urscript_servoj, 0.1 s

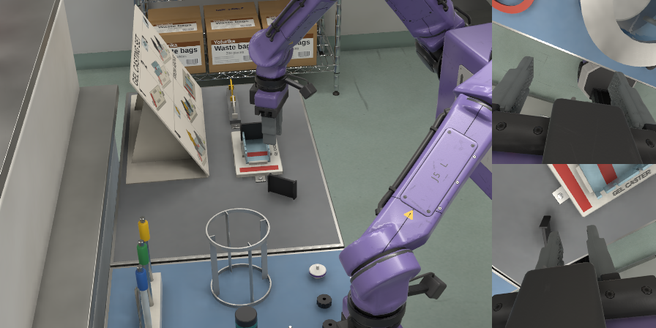R joints 146 -10 -32 123 53 -45 -10, 389 -399 118, 0 -1 -100, -59 -81 0, 32. L joints 147 -2 -24 91 36 -71 -9, 521 387 225, 0 0 -100, 0 -100 0, 94. Torso joints 691. Base. Camera 851 1001 1046, -23 -79 -56, -95 30 -4
servoj([2.5527, -0.1662, -0.5658, 2.1443, 0.9191, -0.7829, -0.1795]) # right
rq_move(168) # right
servoj([2.5703, -0.0285, -0.4242, 1.5883, 0.6258, -1.2347, -0.1529]) # left
rq_move(0) # left
set_torso([0.691])
set_base([0.000, 0.000, 0.0000])

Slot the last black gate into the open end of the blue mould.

servoj([2.5677, -0.2434, -0.4013, 2.2080, 0.9501, -0.7038, 0.0819]) # right
servoj([2.5695, -0.0301, -0.4229, 1.5879, 0.6264, -1.2346, -0.1513]) # left
set_base([0.000, 0.000, -0.0002])
